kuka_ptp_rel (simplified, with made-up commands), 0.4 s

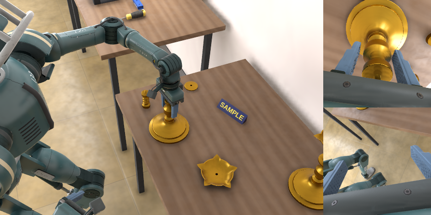R joints 4 69 25 125 -63 87 -15, 345 -270 277, 23 70 -67, 84 -49 -23, 110. L joints 78 43 -79 92 -99 94 -99, 501 220 109, 0 1 -100, -54 84 1, 56. Torso joints 310. Base. Camera 507 -647 1032, -3 69 -73, 100 4 0

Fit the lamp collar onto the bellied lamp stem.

R: PTP_REL {A1 -0.06, A2 -0.05, A3 -0.01, A4 0.08, A5 -0.09, A6 -0.04, A7 0.01}
L: PTP_REL {A1 5.73, A2 2.21, A3 3.78, A4 0.61, A5 3.75, A6 5.95, A7 26.32}
L: GRIP(57.2)
